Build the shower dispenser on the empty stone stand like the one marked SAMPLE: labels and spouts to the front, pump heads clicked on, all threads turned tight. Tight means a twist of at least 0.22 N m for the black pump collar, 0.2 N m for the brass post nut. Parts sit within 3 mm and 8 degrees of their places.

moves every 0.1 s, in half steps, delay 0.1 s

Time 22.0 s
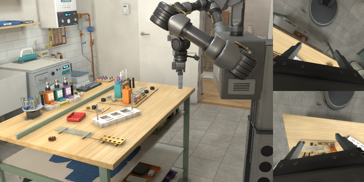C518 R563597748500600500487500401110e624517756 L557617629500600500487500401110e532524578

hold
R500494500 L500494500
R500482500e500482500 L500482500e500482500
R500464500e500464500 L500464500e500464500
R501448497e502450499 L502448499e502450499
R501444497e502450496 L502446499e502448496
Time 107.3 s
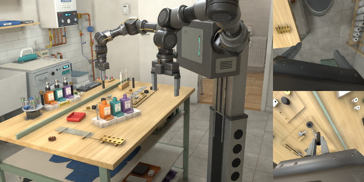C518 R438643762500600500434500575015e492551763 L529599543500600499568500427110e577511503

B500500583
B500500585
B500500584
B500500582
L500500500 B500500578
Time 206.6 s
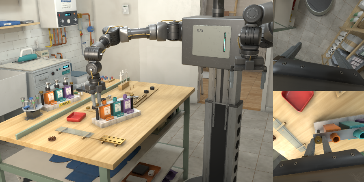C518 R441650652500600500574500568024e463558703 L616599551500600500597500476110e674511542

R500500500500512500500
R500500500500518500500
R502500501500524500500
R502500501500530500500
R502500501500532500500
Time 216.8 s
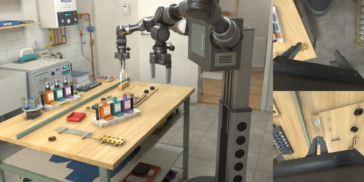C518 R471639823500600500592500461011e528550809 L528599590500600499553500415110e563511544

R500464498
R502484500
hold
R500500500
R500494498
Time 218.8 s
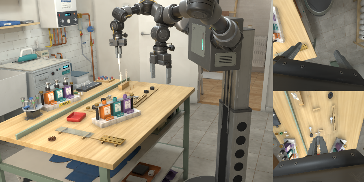C518 R469604756500600501592500461011e519520788 L528599590500600500553500415110e563511544

R495506373
R495504373
R495504373e466498405
R495504373
R495504373
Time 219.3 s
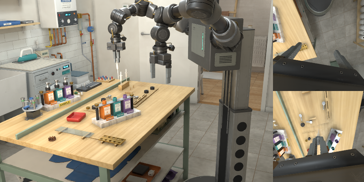C518 R467605728500600500592500461011e509520767 L528599590500600499553500415110e563511544

R497504373
R496506375e488498386
R496510375e496496377
R496518377e499510379
R497532387e499528389
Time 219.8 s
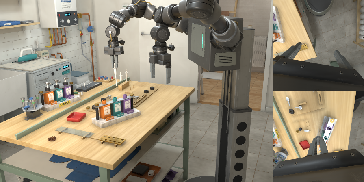C518 R466606696500600500592500461011e504520739 L528599590500600499553500415110e563511544

R497540406e500538407
R497538439
R498526466
R499514488
hold
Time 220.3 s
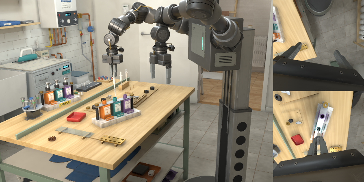C518 R465615673500600500592500461011e504528719 L528599590500600500553500415110e563511544

hold
hold
hold
R498504500
R498508500500500502500
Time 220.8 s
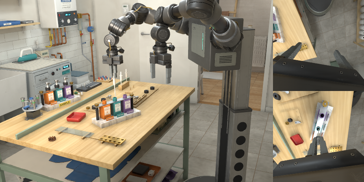C518 R465615672500600500592500461011e504528718 L528599590500600500553500415110e563511544

R498520499
R498530499499498502500
R500542500
R500544500
R500548500
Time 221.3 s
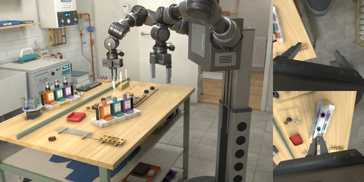C518 R465620672499600500592501462011e503532719 L528599590500600500553500415110e563511544

R500548500
R500548500
R500544500
R500538500
R500530502
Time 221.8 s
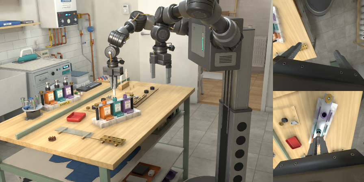C518 R465633672499600499592501462011e502540718 L528599590500600500553500415110e563511544

R500520502
R500510500
R500504500
hold
hold
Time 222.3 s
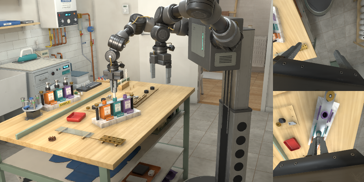C518 R465638672499600499592501462011e501544717 L528599590500600500553500415110e563511544

hold
R500504500
R500510500
R500522500
R500528500
R500530500
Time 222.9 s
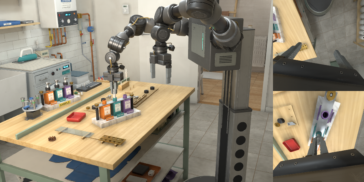C518 R465641672499600499592501462011e501545717 L528599590500600500553500415110e563511544

R500524500
R500516502e501502496
R500508500e501498496
hold
hold
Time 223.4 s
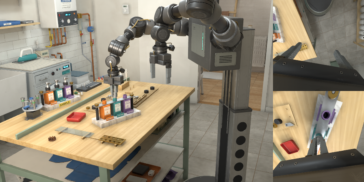C518 R465645672499600499592501462011e501548716 L528599590500600500553500415110e563511544

R500500500
hold
hold
R500500500500500500513
hold
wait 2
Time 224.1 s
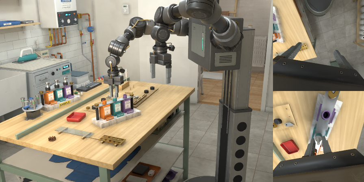C518 R465645672499600499592501462023e501548716 L528599590500600500553500415110e563511544

R500494502
R502484501
R500466502
R500448502
R501440512500502500504
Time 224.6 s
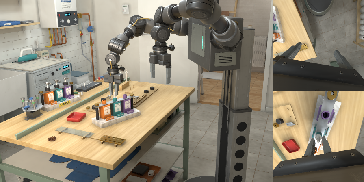C518 R465641672499600499592501462024e501546717 L528599590500600500553500415110e563511544

R501442529
R502456557
R501476586
R502492609e494476600
R502500623
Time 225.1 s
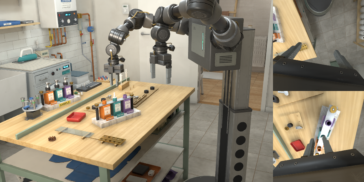C518 R465630685498600499592501461028e500537729 L528599590500600500553500415110e563511544

R502500625
R504502625
R504502623
R502502623
R502502623
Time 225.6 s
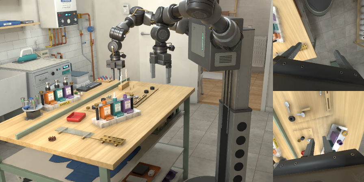C518 R466631713498600499592501461028e502534757 L528599590500600500553500415110e563511544

R502504625502500500500
R502504625
R502502625e535520592
R502502625e539524589
R504502625501500498500e540516579
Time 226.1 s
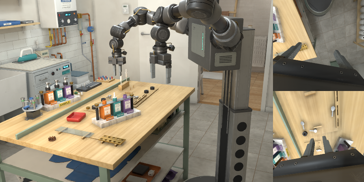C518 R466631747499600500592501461028e509536780 L528599590500600500553500415110e563511544

R502502625e539506565
R502502623
R501502621e539516558
R502502623
R504504625
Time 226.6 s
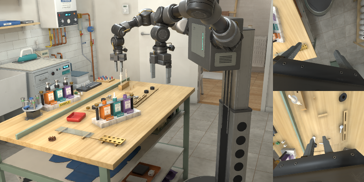C518 R467632778500600500592500461028e519539798 L528599590500600500553500415110e563511544

R502504625
R501504619
R501508605
R502510584
R501512555
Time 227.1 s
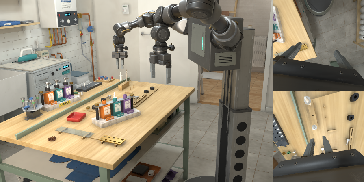C518 R467633804500600500592500461028e525543806 L528599590500600500553500415110e563511544

R501508531
hold
R499500502
hold
hold
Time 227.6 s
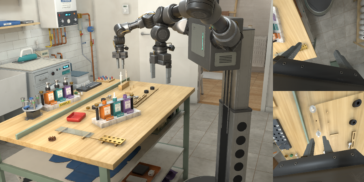C518 R468635812500600500592500461028e525544806 L528599590500600500553500415110e563511544

R500508498
R500518498
R500534498
R500548500e492536494
R500552500e495542497
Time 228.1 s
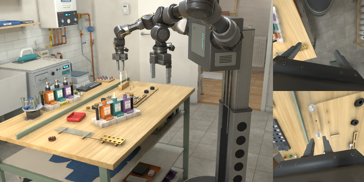C518 R467640812500600500592500461028e525546806 L528599590500600500553500415110e563511544

R500548500e496540499
R500532500
R500516500500500500494
hold
hold
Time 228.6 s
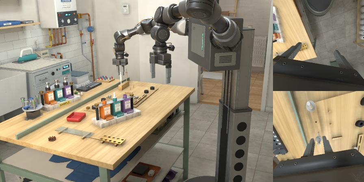C518 R467648812500600500592500461028e524554805 L528599590500600499553500415110e563511544

R500500498500500500494
hold
R500500500500500500494
hold
R502498500500500500497
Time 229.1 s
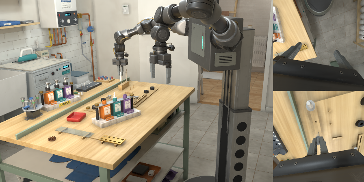C518 R467649812500600500592500461011e523554805 L528599590500600500553500415110e563511544

hold
R500500500500500500497
R500500500500500500497
R500500500500500500497
R500500500500500500497
R500500500500500500497
R502500500500500500497
R502498500500500500497
R500498500500500500497
hold
